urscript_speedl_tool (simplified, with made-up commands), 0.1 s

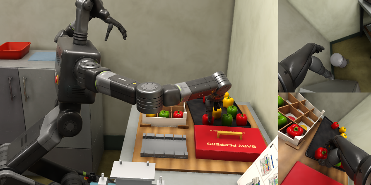R 312 653 1356, 0 100 0, 7 0 100, 31, tips 15 15 125, 15 78 125, 6 44 74, -10 40 66, -22 40 59. L -140 466 2053, 0 100 0, -96 0 -29, 96, tips 15 12 123, 21 -106 124, 4 -106 125, -13 -107 122, -28 -104 102. Base. Camera 1517, 0 37 93, 100 -1 0

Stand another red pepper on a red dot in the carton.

right: speedl(in_tool([0.000, 0.000, 0.000, 0.00, 0.00, 0.00]), a=5)
right: rq_move(183)
right: set_thumb([0.002, 0.050, 0.000])
right: set_index([0.000, -0.048, 0.000])
right: set_middle([0.000, 0.000, 0.000])
right: set_ring([0.000, 0.000, 0.000])
right: set_little([0.000, 0.000, 0.000])
left: speedl(in_tool([0.000, 0.000, 0.000, 0.00, 0.00, 0.00]), a=5)
left: rq_move(0)
left: set_thumb([0.000, 0.000, 0.000])
left: set_index([0.000, 0.000, 0.000])
left: set_middle([0.000, 0.000, 0.000])
left: set_ring([0.000, 0.000, 0.000])
left: set_little([0.000, 0.000, 0.000])
set_base([0.000, 0.000, 0.00])
